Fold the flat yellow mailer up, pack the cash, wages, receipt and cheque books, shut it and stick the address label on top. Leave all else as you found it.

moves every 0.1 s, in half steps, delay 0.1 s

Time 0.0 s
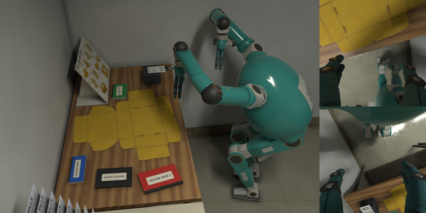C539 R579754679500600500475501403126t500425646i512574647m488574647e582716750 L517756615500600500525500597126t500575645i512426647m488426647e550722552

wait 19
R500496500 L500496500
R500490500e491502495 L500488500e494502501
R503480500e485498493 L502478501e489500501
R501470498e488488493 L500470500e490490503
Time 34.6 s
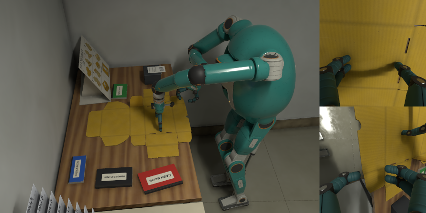C539 R526802643453588497412453493048t500467629i512532630m488532630e547761719 L488805602499600501508501400101t500559646i512442647m488442647e534704563

hold
R497504498 Lm500499500
hold
Lt500496500
Li500502501
hold
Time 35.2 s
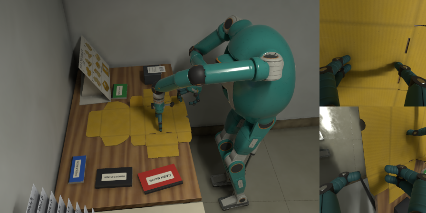C539 R527803643453588497412453493048t500467629i512532630m488532630e548762718 L488805602499600501508501400101t500560646i512442646m488442646e534704563

R493502500 Lt500495501m500499501
R492500501
hold
R496502499
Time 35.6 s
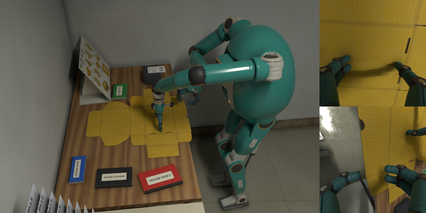C539 R526803643453588497412453493048t500467629i512532630m488532630e547762719 L488806602499600501508501400101t500560645i512441646m488442646e535704563

hold
R496504499 Lt500495502
R494516501e499498504
R492534501e502500507
R482544501
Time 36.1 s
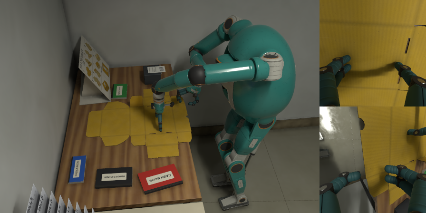C539 R526805643453588497412453493048t500467629i512532630m488532630e547762719 L488805602499600501508501400101t500560645i512442646m488442646e534704563

R474546501 Lt500494501
R464528498
R458506496 Li500503501
R467484497497498500500 Lm500500501
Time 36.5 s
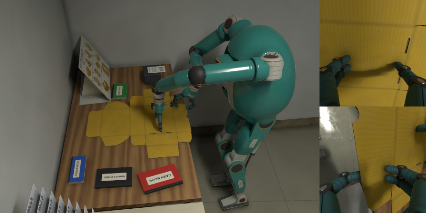C539 R519812643453588497412453493048t500467629i512532630m488532630e547761719 L488805602499600501508501400101t500559646i512441647m488442646e534704563

R484468498
R487452500
R478440499e471474495
R462438496e463466492
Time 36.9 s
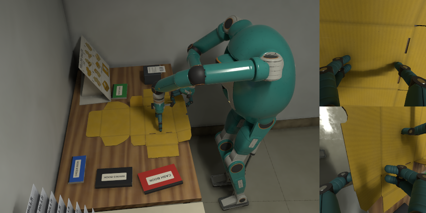C539 R516802643453588495412453493051t500464631i512532630m488532630e543758719 L488805602499600501508501400101t500559645i512441647m488442647e534704563

R448442495t500504498
R434454494t500505498
R425468493t500506498
R418488492t500506498 Li500504501m500501501
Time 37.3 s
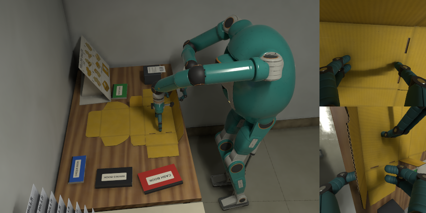C539 R505793642453588496412453493051t500464630i512532630m488532630e538753718 L487805602499600501508501400101t500559645i512441647m488441647e534704563

R416504491t500506498 L506534499
R429516494t500507498
R445522496 Lm500502501
R468520498t500505499
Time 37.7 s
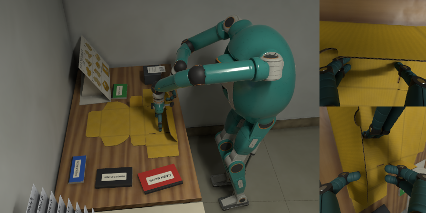C539 R491794640453588496412453493047t500467629i512532630m488532630e534749715 L487805602499600501508501400101t500559645i512441647m488441647e534704563

R486512499
Rt500502500
Rt500501501 Li500504501
Rt500500501 Lm500502501
R507502500501500496500t500499502 Lt500493502
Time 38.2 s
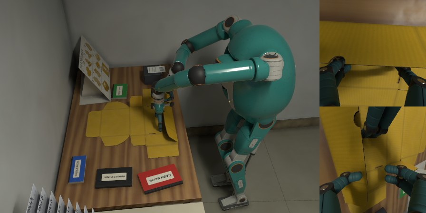C539 R489795640453588496412453493045t500470628i512532630m488532630e534749715 L487805602499600501508501400101t500560645i512442647m488441647e534704563

R525498504502500491500e496494505
R549498505501500486500t500498502 Lm500503501
R570500508502498481500t500497502 Lt500493501i500504501
R563512526503488480500
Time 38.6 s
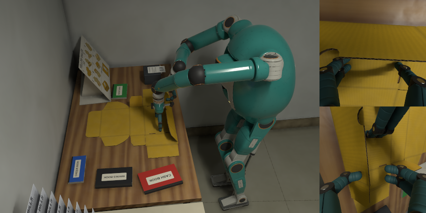C539 R497794641460592496409460493046t500469629i512532630m488532630e535749716 L487805602499600501508501400101t500560646i512442647m488441647e534704563

R545524550504476478500t500498501
R517528573504468478500
R493528585506464479500t500500499
R470518565504466485500
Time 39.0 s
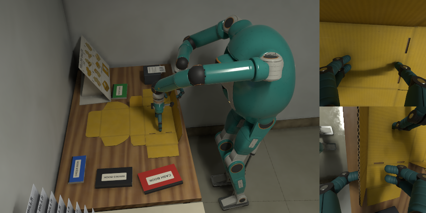C539 R506799653476597493407475474048t500467631i512532630m488532630e540745731 L487805602499600501508501400101t500560645i512442647m488441647e534704563

R452506533502468494500 Lt500492501
R446498499500458500500 Li500504501
R449494474500442500500
R460492457500434500500
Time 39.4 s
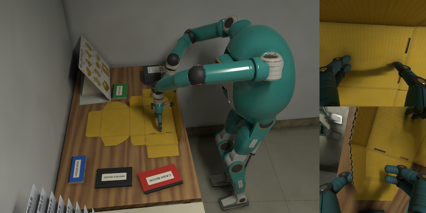C539 R497800658483598488418479447049t500466630i512532630m488532630e537739732 L487805602499600501508501400101t500560645i512442646m488441647e534704563

R473488446499434502500
R488486443496438505500 Lm500504500
R501486443492444507500
R515488444488446506500
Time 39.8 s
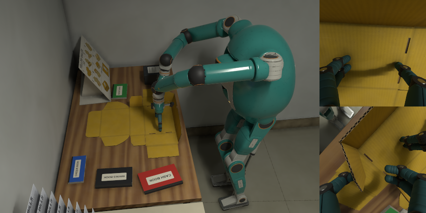C539 R493796647488597479452476416049t500466630i512532630m488532630e532737725 L487805602499600501508501400101t500560645i512442646m488441646e534704563

R523490447486448505500t500502499 Lt500491501m500504501
R531494450486452502500
R535498454486458502500 Li500505502
R539506459486472502500 Lt500491502
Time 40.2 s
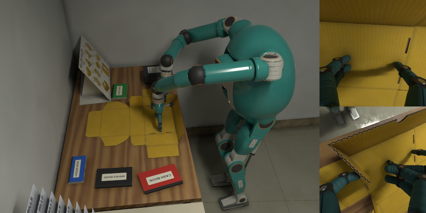C539 R499794635495594467487466407048t500467629i512532630m488532630e531738723 L487806602499600501508501400101t500560645i512442646m488441646e534704563

R544514463487486500500
R539518469491494498500e507516498 Lm500505502
R531518479496498499500
R517514491
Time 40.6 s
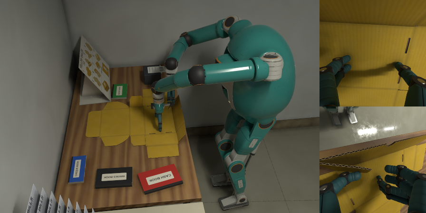C539 R508796628499591459497459409047t500468629i512532630m488532630e532742722 L487805602499600501508501400101t500560645i512442646m488441646e534704563

R507508498
Rt500500501 Lm500505501
Rt500499501 Lt500490501
R494502501
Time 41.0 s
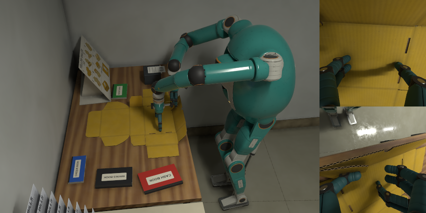C539 R510797627498591459497459409047t500468629i512532630m488532630e533742722 L487805602499600501508501400101t500560645i512442647m488442647e534704563

R484496505503500500500t500499501
R472488514507500500500t500499501
R460478530508500499500t500499501 Lm500506501
R453468545506500499500t500499501
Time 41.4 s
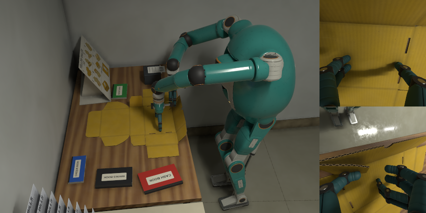C539 R507795629498592462497462408048t500467630i512532630m488532630e531739722 L487805602499600501508501400101t500560645i512442647m488441647e534704563

R461456558 L506522499t500486500i500512500m500512500
R477450563503500500500i500503504m500503504 L505506496
R479442550511498499500t500496507i500512515m500511515 L508474493t500488500m500512500
R476440532523492500500t500485514i500517515m500517515 L509436489t500493500i500512496m500513496e505442484
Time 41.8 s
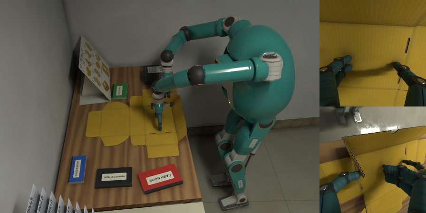C539 R500786642499594465497465406051t500466631i512534633m488534633e531730730 L488805602500600500508500400083t500549645i512450647m488449646e534702561

R458456508537486501500t500477513i500521510m500520510 L513406480i500512490m500512490
R441478488550484501500i500515504m500515504 L524404465498498499500t500497499i500513485m500513485
R449500458543488500500i500509501 L537422448503480500500t500495494i500505493m500504493
R467518432524494498500t500496499 L547442435512460501500t500492490i500504493m500504493e539424419
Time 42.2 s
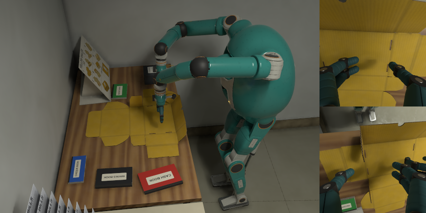C539 R491777644500599489505489401092t500445646i512555646m488554646e522722718 L491787598499600500508500400064t500546645i512464638m488464637e537688555

R485544428510498500500 L557470433515442504500t500490487
R495562438t500499500 L560496438515432504500t500496494
R500578457 L556512450512432504500t500498496
R501586473 L548518461508436503500t500499497e529492452
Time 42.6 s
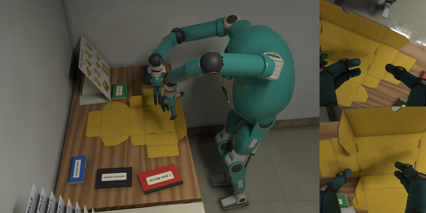C539 R486784630500600500508500400100t500441645i512558647m488558647e518724698 L502779584493599508546511412050t500535633i512468631m488468631e546673538

R501582486 L542518472506438502500t500496499i500502499m500502499e525514448
R503570490 L541522476505440504500t500490500i500508498m500508498e520520455
R502552494 L540524480504440505500t500499500i500499500m500499500e514512473
R501538498 L541524483504440505500t500502498i500498501m500498501
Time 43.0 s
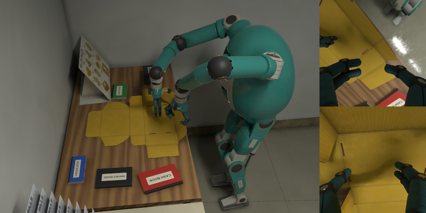C539 R486801626500600500508500400100t500441646i512558647m488558647e520733692 L513783576485598509583518447040t500529632i512472630m488472629e552674527

R500522500 L535520484502446504500
R502512501 L530518488502454501500
L518512493502472501500i500499500m500499500
hold
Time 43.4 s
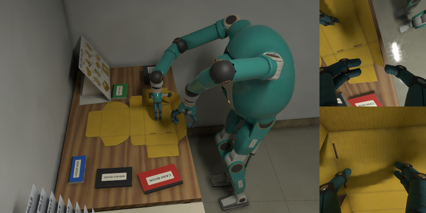C539 R486805626500600500508500400100t500441646i512558647m488558647e521734691 L520787573480598504596521480047t500533630i512469631m488469631e554676524

L501504498500498500500
hold
hold
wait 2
R503502500
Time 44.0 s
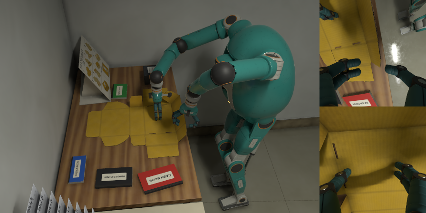C539 R486805626500600499508500400100t500441646i512558647m488558647e521734691 L520787573479598504596521482048t500533630i512468631m488468631e554676524

R506502499
hold
hold
hold
R500506500
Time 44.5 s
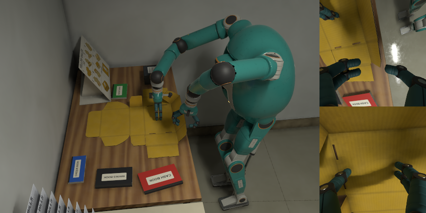C539 R487805626500600500508500400100t500441646i512558647m488558647e521734691 L520787573479598504596521482048t500533630i512468631m488468631e554676524

R500510500 L500500500
R500514500
R502516501
R502522501
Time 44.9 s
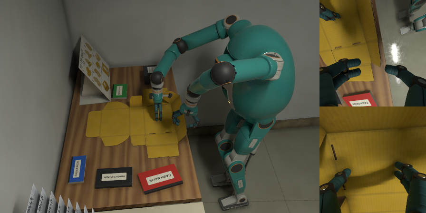C539 R487806625499600500508500400101t500440645i512558647m488558647e521735691 L520787573479598504596521482048t500533630i512468631m488468631e554676524

R500526503
R500528503
Rt500502501
Rt500503501
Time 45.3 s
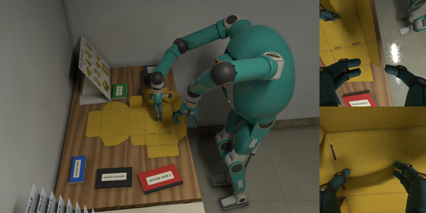C539 R487806625499600500508500400101t500439645i512557646m488558647e521735690 L520787573479598504596521482048t500533630i512468631m488468631e554677524

Ri500502500
Rt500504501
R501530506m500501500 L498508503
Rt500505502 L501524506
Ri500503501 L495546509
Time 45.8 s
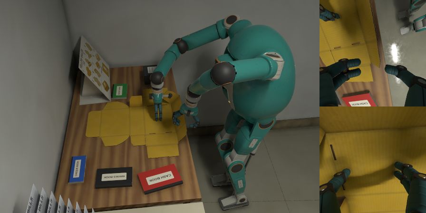C539 R487806625499600500508500400101t500439645i512557646m488558647e521735690 L520788573479598504596521482048t500533630i512468631m488468631e553677524

L484568511e470550522
Rt500505502 L466560504
R500532503 L445528496
Rt500505501 L433502492500506500500e491508508
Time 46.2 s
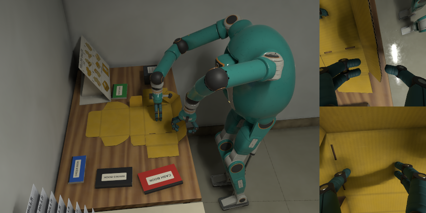C539 R487806625500600500508500400101t500440646i512557647m488558647e521735690 L516801575480598503596521482048t500533630i512468631m488468631e547687529

Rt500506501 L434492494500518500500e497508500
L438490505501536498500e496508505
Ri500503500 L438488518502554501500t500499500
Rt500507501 L448488535502564501500
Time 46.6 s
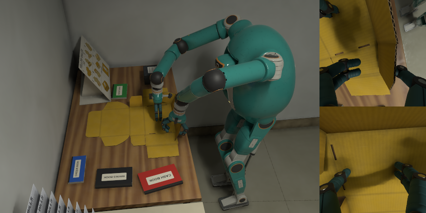C539 R487806625500600500508500400101t500440645i512557647m488559647e521735690 L503799575481598508591520464049t500534630i512468631m488468631e546689530

Ri500503500 L462488546500566500500
R500530503m500499500 L474486553503564502500
Ri500503500 L487484556508560506500t500498499
L500484556511556509500e497510500
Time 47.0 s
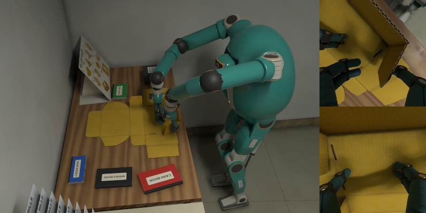C539 R487806625500600500508500400102t500440645i512558646m488559646e521735690 L496796585486597517564522427049t500534630i512468631m488468631e544693533

Rt500507502i500503501 L512486557512554507500e500510497
R500530503 L520492556514550505500t500498499e502518494
Rt500508502m500498501 L527496551515546504500e503522492
L532504547515534504500e502520494
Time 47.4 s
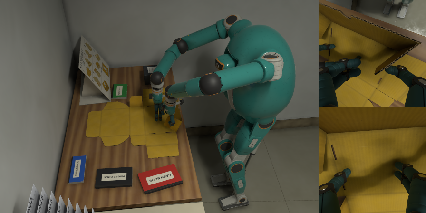C539 R487806626500600500508500400101t500440645i512558647m488558646e521735690 L500793598490595531531532410048t500533629i512468631m488468631e544696532

Rm500499500 L537512544513518503500e500516497
Rm500499500 L535516537510506503500t500499500e498508503
Rm500500499 L531518526
Rm500501500 L521514516
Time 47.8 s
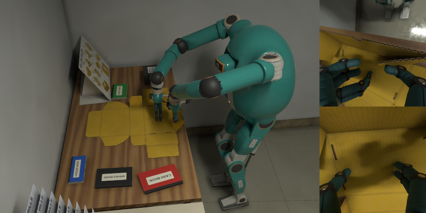C539 R487806626500600500508500400101t500440646i512558647m488558647e521735690 L507795606492592539518540410047t500532629i512468631m488468631e544699532

Ri500503500 L506506505501500498500t500500501
Rt500508501
R502532501m500499500
Rm500499500 Lt500501501
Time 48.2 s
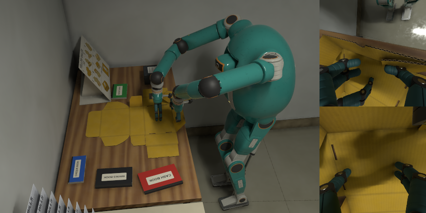C539 R487806626500600500508500400101t500441645i512559646m488559646e521735690 L510796608492591540518541410047t500532630i512468631m488468631e544699533

hold
Lt500501501
L494504498t500501501
Rt500508502 Lt500502501
L496502499
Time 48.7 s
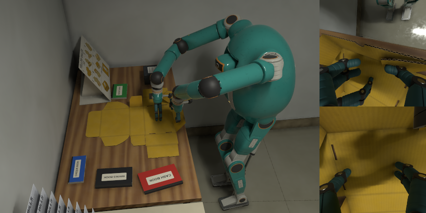C539 R487806626500600500508500400101t500441645i512558646m488558646e521735690 L510797608492591540518541410048t500533631i512468631m488468631e544699533

Lt500501501
hold
Rm500499501 L494500498
Ri500502501 L485494491496500499500
L473486482494500498500
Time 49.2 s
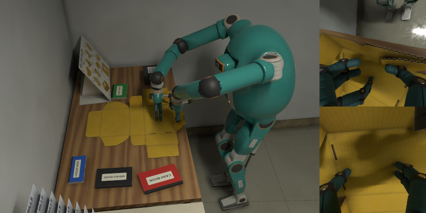C539 R487806626499600500508500400101t500440646i512558647m488558647e521735690 L509796607492592539518539410049t500534631i512468631m488468631e544699533

Ri500502500 L464476465494500498500
Ri500502500m500499500 L462468448494500498500
L472458438t500499499
Rt500509501 L486452436t500499498e530468458
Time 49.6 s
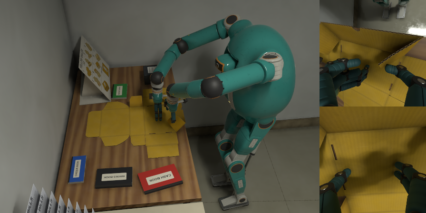C539 R487806626499600500508500400101t500440646i512558647m488558647e521735690 L502790599493593535519536409049t500534631i512468631m488468631e545697530

L489450441499502502500
L482452448495502504500
Rm500498500 L451474445490504507500
L418498439487508510500
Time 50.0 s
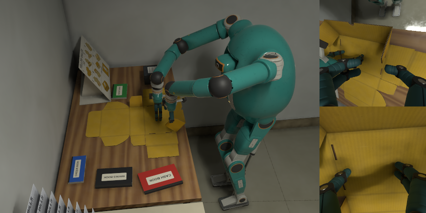C539 R487806626499600500508500400101t500441645i512558646m488558647e521735690 L497779584490594532516533407048t500533630i512468631m488468631e552690522

L405510437486510512500e481520521
R502532501 L403512438486510512500e478520526
Rt500509502 L413520446487508510500e476528527
L427536457488506509500e477538530
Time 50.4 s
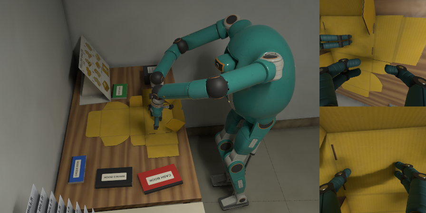C539 R487806626499600500508500400101t500441645i512558646m488558646e521735690 L478782571485596523507524403048t500533630i512468631m488468631e547696527

Ri500501501 L441544472e478542531
Rt500510502 L454554485496502505500
L465566493
L470564497
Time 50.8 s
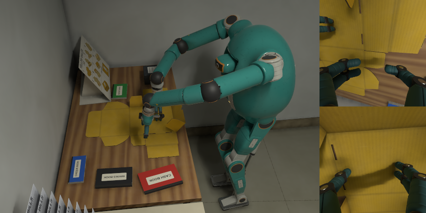C539 R487806626499600500508500400101t500441646i512558646m488558646e521735690 L469791567482596520504521402048t500533630i512468631m488468631e544703532

L477554497
Rm500499501 L484542498
L488522499
L494510501
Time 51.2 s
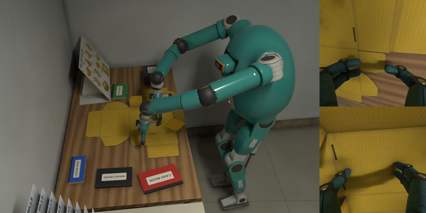C539 R487806626499600500508500400100t500441646i512558647m488558647e521735690 L465801566482596520504521402048t500533630i512468631m488468631e542714538

hold
Rt500510501
L497506498
L499522489
L502536481
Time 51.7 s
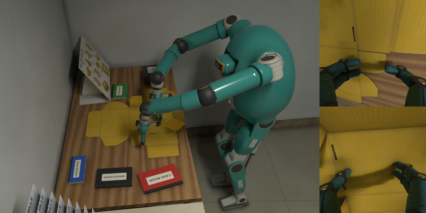C539 R487806626499600500508500400100t500441645i512559647m488558647e521735690 L465801566481596519504520402048t500533630i512468631m488468631e542715539

Ri500500499m500499500 L501538486
Ri500500499 L498530496
Ri500499500 L497520500
Ri500500501 L497510500500498500500
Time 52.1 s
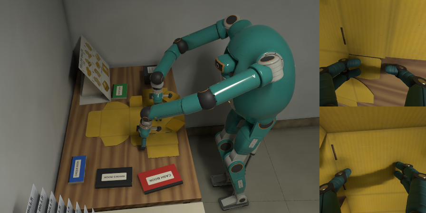C539 R487806626499600500508500400101t500441645i512558646m488558646e521735690 L466808564482596519504520402048t500533630i512468631m488468631e542720540

hold
L496506502
L497506508
Ri500499501m500500501 L497506513t500501500
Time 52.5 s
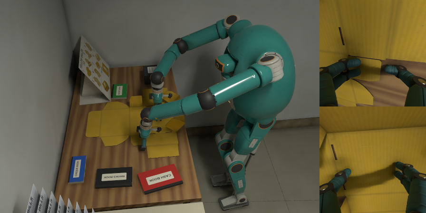C539 R487806626499600500508500400101t500441645i512559646m488558646e521735690 L466809564481596519505520402047t500533629i512468631m488468631e542720540

Rt500510502 L498506516
L496506515
L495506509
Lt500500501
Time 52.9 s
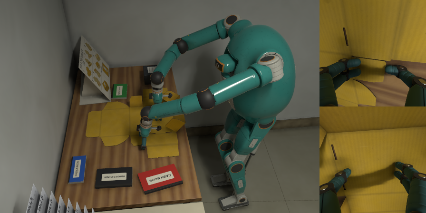C539 R487806626499600500508500400100t500441645i512558647m488558647e521735690 L466809567481596519505520402049t500534629i512468631m488468631e542720542

L496506505t500499501
hold
Lt500498501
hold
Lt500497501
Rm500501500
Lt500497501
L497504508t500497501
Ri500499501 L497500508503502500500
